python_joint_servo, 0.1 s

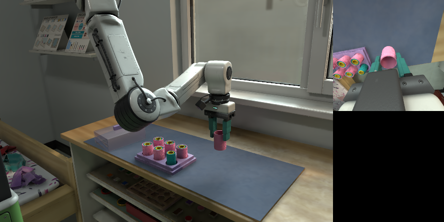R joints -65 -36 69 120 33 -103 9, 615 -239 151, 1 -1 -100, 0 -100 1, 43. Torso joints 599. Base. Camera -179 -735 549, 69 65 -31, 67 -74 -5
arm.servo_j([-1.142, -0.620, 1.212, 2.087, 0.577, -1.791, 0.154])
arm.gripper.move(0.043)
torso.move(0.599)
base.move(0.000, 0.000, 0.000)

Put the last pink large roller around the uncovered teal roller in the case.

arm.servo_j([-1.011, -0.639, 1.003, 2.214, 0.539, -1.798, 0.249])
arm.gripper.move(0.039)
